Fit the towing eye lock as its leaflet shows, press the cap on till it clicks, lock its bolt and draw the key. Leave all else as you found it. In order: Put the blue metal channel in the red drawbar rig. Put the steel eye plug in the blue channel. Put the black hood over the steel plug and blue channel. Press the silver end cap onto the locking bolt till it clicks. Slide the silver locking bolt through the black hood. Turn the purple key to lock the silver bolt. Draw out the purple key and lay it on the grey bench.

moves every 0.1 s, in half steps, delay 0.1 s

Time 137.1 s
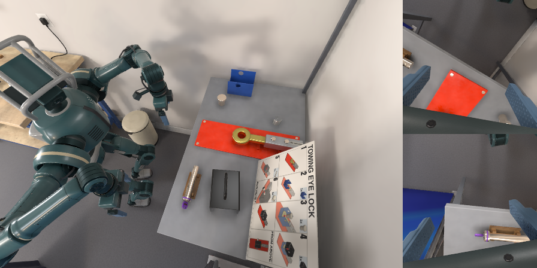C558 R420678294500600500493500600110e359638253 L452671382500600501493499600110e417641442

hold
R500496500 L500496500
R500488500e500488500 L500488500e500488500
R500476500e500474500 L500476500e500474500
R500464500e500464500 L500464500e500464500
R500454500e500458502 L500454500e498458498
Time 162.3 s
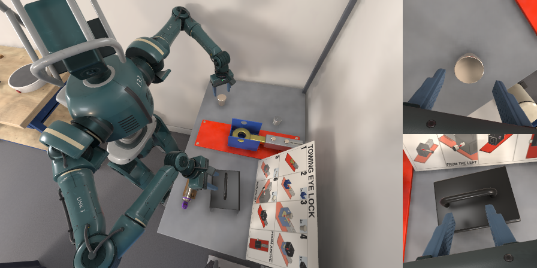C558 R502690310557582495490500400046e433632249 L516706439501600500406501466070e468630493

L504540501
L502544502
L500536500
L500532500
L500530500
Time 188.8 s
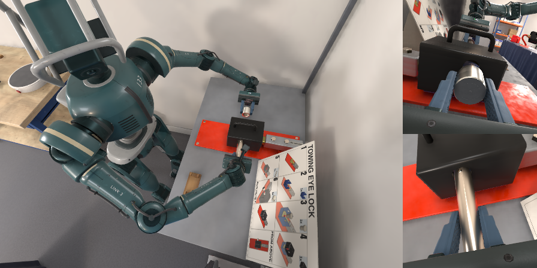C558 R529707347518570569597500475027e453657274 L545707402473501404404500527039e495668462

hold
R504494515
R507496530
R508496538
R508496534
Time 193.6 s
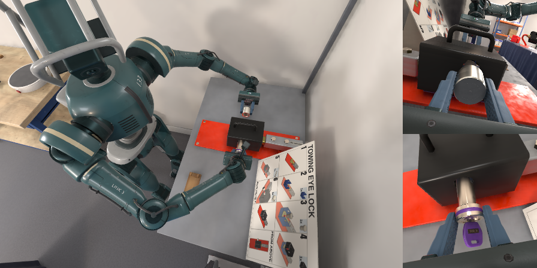C558 R530707350519568571597500474037e454658276 L545707402473501404404500527039e495668462

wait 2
R500500502
R501502506
R502502511
R502502513
R502502513
R502502513
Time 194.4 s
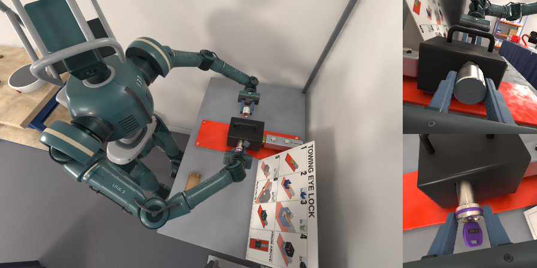C558 R530707351519568571597500474037e454658277 L545707402473501404404500527039e495668462

R504502513
R504502513
R502500511
R500500500
R499502496
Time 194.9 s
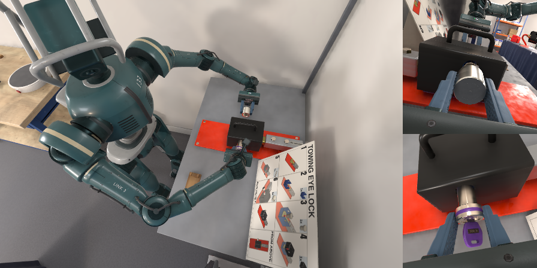C558 R531707354519568571597500474037e455658279 L545707402473501404404500527039e495668462

hold
hold
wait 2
R499502496
R498504498502498498500
R500506502504498499500
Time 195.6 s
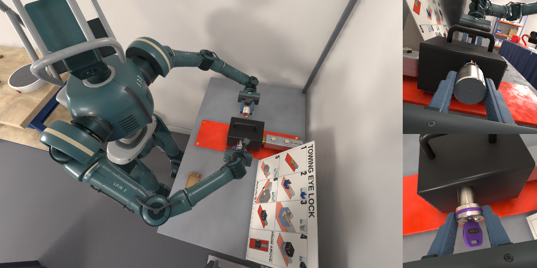C558 R531707354519567571597499475037e455659278 L545707402473501404404500527039e495668462

R501506504
R503504509
R502502513498500500500
R502502514496500501500
R502502513
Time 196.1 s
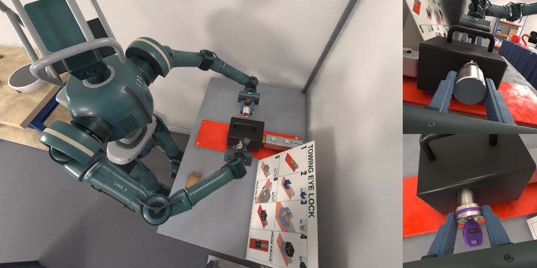C558 R531707355519567572597499475037e455659279 L545707402473501404404500527039e495668462

R502502513
R502502513
R502502513
R502502513
R500500498
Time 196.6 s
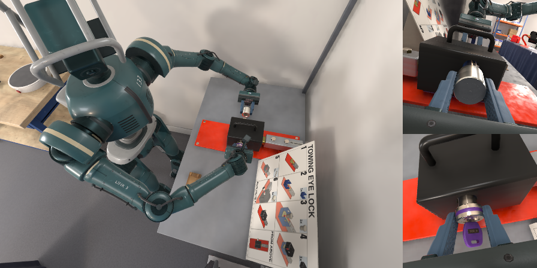C558 R532707358518568571597500475037e457659282 L545707402473501404404500527039e495668462

hold
hold
R498500498
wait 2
R500500498498500500500
R500498498496502501500
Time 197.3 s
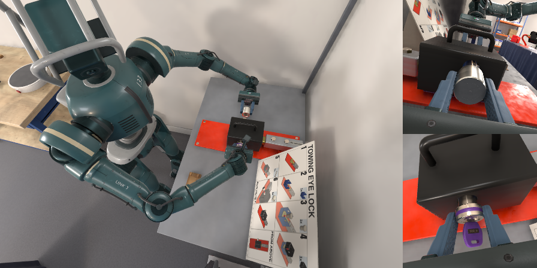C558 R532707357518568571597500475037e457659281 L545707402473501404404500527039e495668462

R500496500494502501500
R501494504
R503494509
R504496513
R504496513
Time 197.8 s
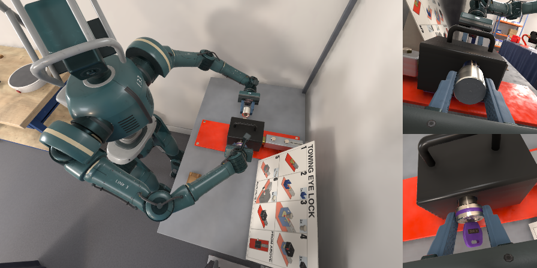C558 R532707358518570569597500474037e458657281 L545707402473501404404500527039e495668462

R502496511
R503496509
R503496509
R503496509
hold
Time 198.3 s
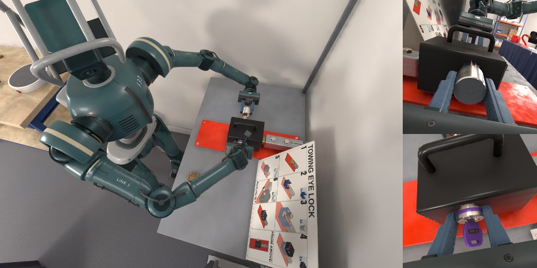C558 R532706360518570569597500474037e459657284 L545707402473501404404500527039e495668462

hold
L500500500
R501498508 L496502497
L495504495
L495504493498498500500
L495504491
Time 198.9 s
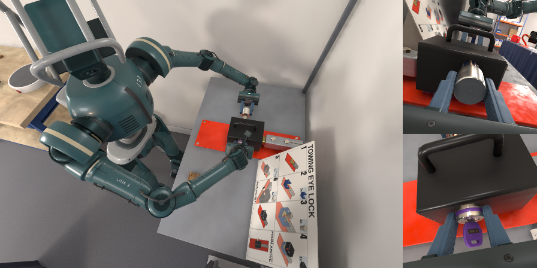C558 R532706360518570569597500474037e459657284 L544707401473501404404500527039e495668462

L495502491
L495500491
L497500491
L498500489
L496500487
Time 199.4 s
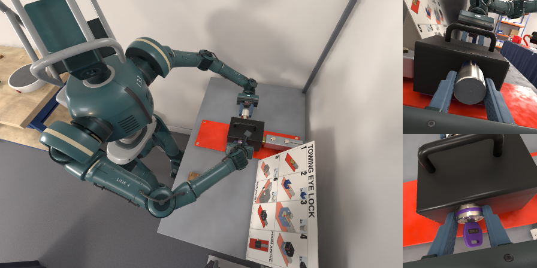C558 R532706360518570569597500474037e459657284 L543708399474501403403500526039e494668463

L496498489
L497498491
L497500491
L496500489
L496500489
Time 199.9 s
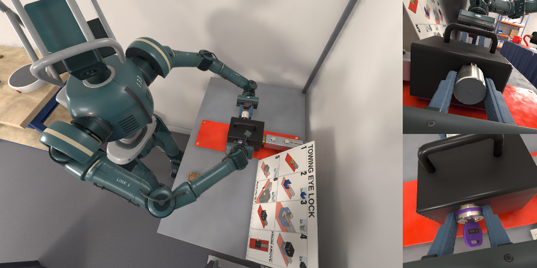C558 R532706360518570569597500475037e459657284 L542708395474501403403500526039e494669463

L497500491
L498500489
L498498489
L497498491
R501496508
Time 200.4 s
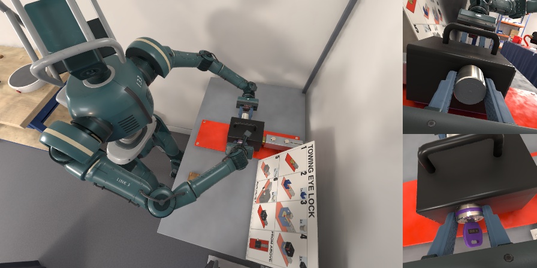C558 R532706360518570569597500475037e459657284 L542708393474501403403500526039e494669463

R500498500500500500500 L500498500
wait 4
L498500500
R498498500500500500515
R498500500500500500511
hold
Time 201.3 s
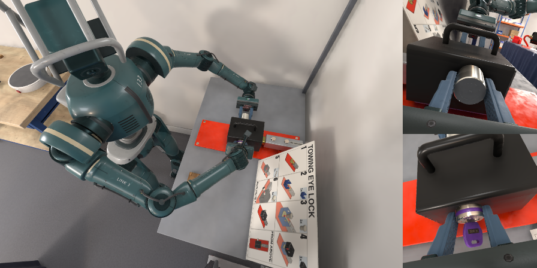C558 R533706360518571569597500475037e459657284 L542708393474500403403500526039e494669462

hold
hold
R500502498503498492500 L500500500503500509500
R501502494512496480500 L500500500504500521500
R499504492517494472500 L498500500507500528500
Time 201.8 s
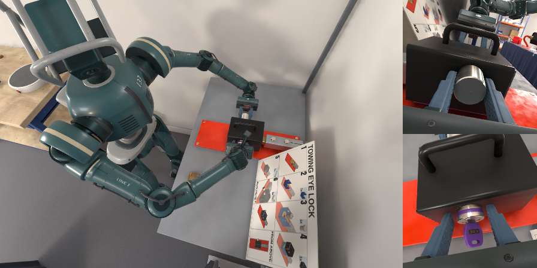C558 R532706360519569569597498475048e458658283 L542708393474500403403498526039e494669462

R497504491517494471500 L498500500507500528500
R497502493517494471500 L498500502507500530500
R499502492517494471500 L500500502507502530500
R497502491517494471500 L498500500507502528500
R497502491515494470500 L498500500507502528500
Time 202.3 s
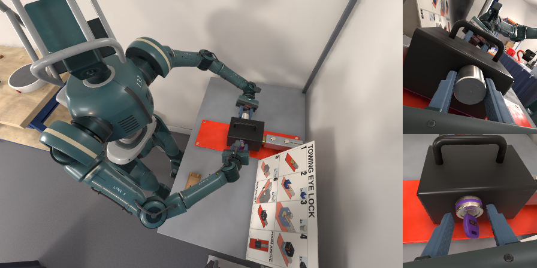C558 R532707358532550581594475478048e449669279 L542708393474500403408471525039e494668463

R497502493516492468500 L498500500504500521500
R497502493518492469500 L498500502502500511500
R497502495514496478500
R498500498
hold
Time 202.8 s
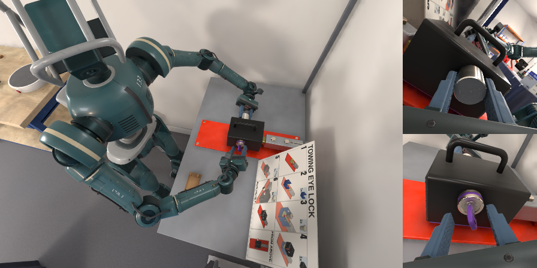C558 R532707355538528588586454478048e441681282 L542708393474501403413457523039e494668463

R500500500500500500460
R500500500500500500460
R500500500500500500460
R500500500500500500462
hold
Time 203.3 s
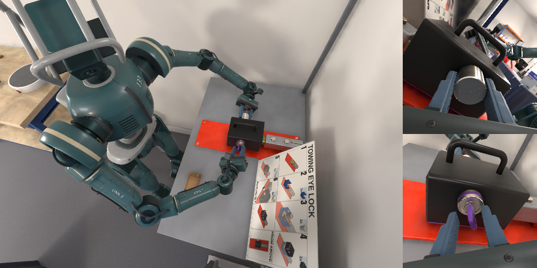C558 R532707355538528588586454477029e441681282 L542708393474501403413456523039e494668463

hold
hold
hold
hold
hold
R496502499502498514500 L500500500499500494500
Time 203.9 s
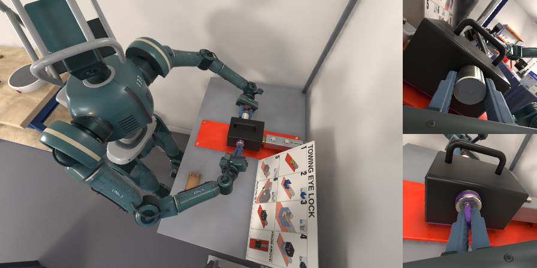C558 R532707355539527588585454477006e441681282 L541708393474500403413456523039e494668463

R496502501507498530500 L500500500496500489500
R496502501508500534500 L502500500496500487500
R496502501508500534500 L502500500496500487500
R498502500508500536500 L502500500496500485500
R498502500508500536500 L502500500496500485500
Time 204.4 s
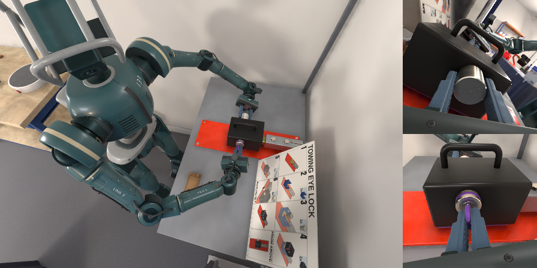C558 R532707356530530590595479475006e444678282 L541708393474500404409466525039e494668462

R498502500508500534500 L502500500498500487500
R498500500508502534500 L500500500498500487500
R496500499508500536500 L500500500496500485500
R498500500508500536500 L500500500496500485500
R498500500508500534500 L500500500496500487500
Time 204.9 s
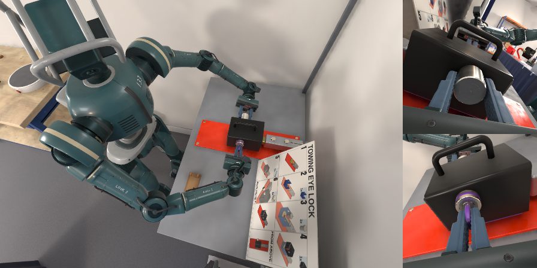C558 R531707356519531593596516475006e449674285 L541708393474500404406480526039e494669462

R498500502508502534500 L500500500496500487500
R498498500508502534500 L502500500496500487500
R498498500508500534500 L502500500496500487500
R500498500508500534500 L502500500496498487500
R500498500508502534500 L500500500496498487500
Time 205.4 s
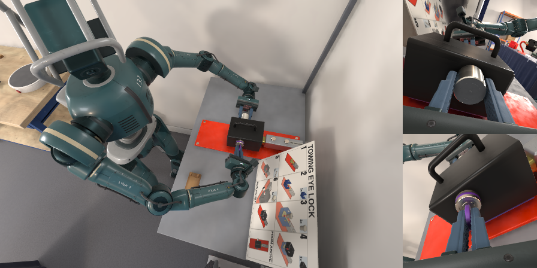C558 R530707356510528595587545477006e453672289 L541708393473500404404491527039e494669462

R500498502510502534500 L502500502496498487500
R500498502509502530500 L502500500496500487500
R500498500505500519500
R500498500 L500500500
L500500500500498500500
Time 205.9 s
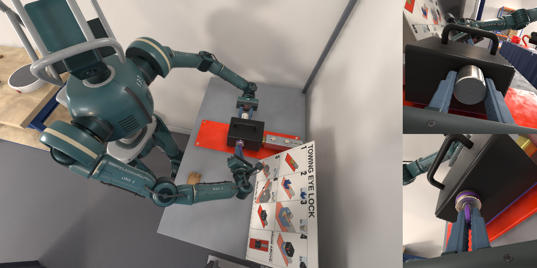C558 R530707356504524597572566481006e457669296 L542708393473500404404500527039e494670462

hold
hold
R497498493
R496498487
R495500481
R496500479
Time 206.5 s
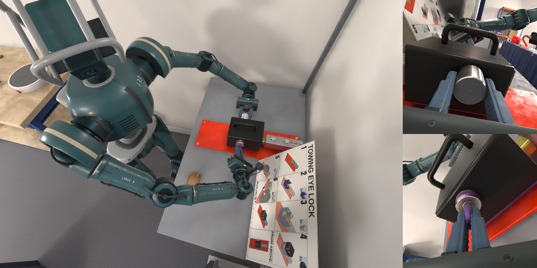C558 R530707355504524597573566481006e457670295 L541708393473500404404500527039e493670462

R493500472 L503500507
R492498466 L502500511
R492498466
R493498472 L503500507
R495500485
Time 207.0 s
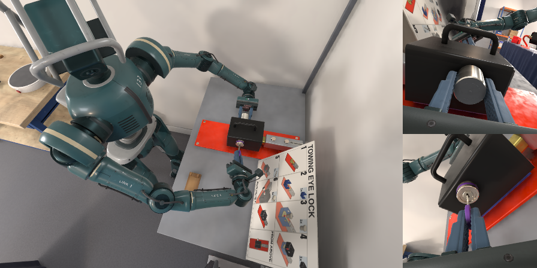C558 R528706347504524597573566481006e454670289 L541708393474500404404500526039e493670462

hold
hold
hold
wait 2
R502502500
hold
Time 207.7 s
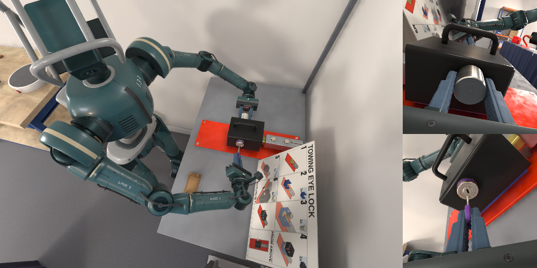C558 R528706346504524597573566481006e454670289 L541708393474500404404500526039e493670462

R502500502
hold
hold
L500500500500500500500
hold
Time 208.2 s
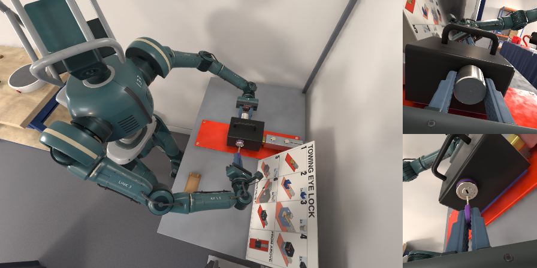C558 R528707346504524597573566481006e454670289 L541708393474500404404500526039e493670462

hold
hold
hold
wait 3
R498502498498500498500 L500500500500500500519
R491508494492498488500
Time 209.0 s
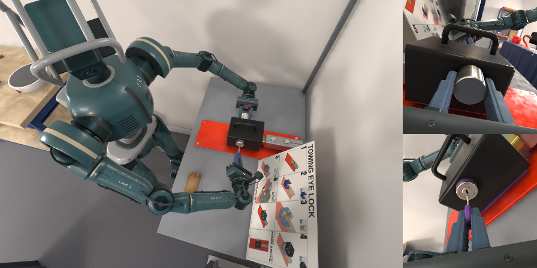C558 R528707346504524597573566481006e454670289 L541708393474500404404500526040e493670462

R483514491483496479500
R478516488480496474500
R476516488480496472500
R478516488480494474500
R480516488478494474500 L501500504
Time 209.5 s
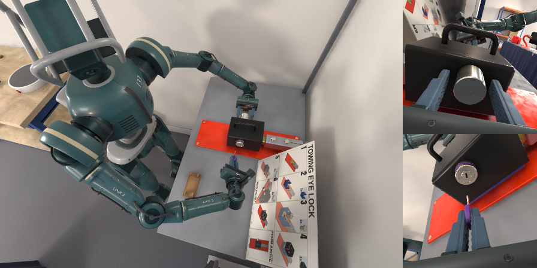C558 R523711344508538592585545474006e448672279 L541708393474500404404500526058e493670462

R480516488478494474500 L506500523
R478516488478494472500 L512498547
R480514488480496472500 L509484554
R480514488480496474500 L502466549
R482516487478494474500 L489442539
